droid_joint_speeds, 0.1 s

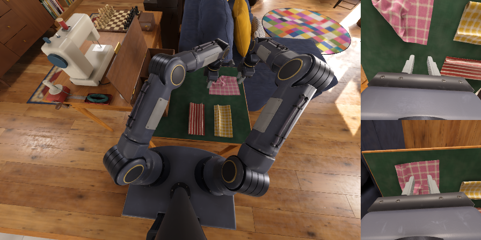R joints 7 50 -1 57 -20 67 -94, 631 -308 79, 6 0 -100, -100 -6 -6, 34. L joints -33 70 -1 45 -18 75 133, 573 -114 84, 3 0 -100, -100 -7 -3, 34. Torso joints 403. Base. Head 6 64. Camera 35 4 655, 43 4 -90, 10 -99 0

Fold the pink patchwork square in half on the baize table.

[0.15, -0.05, -0.01, 0.31, -0.02, -0.17, -0.14, 0.69, -0.01, 0.43, 0.00, -0.52, 0.06, 0.16, 0.03, 0.69, 0.000, 0.000, 0.000, 0.00, 0.00, 0.00]
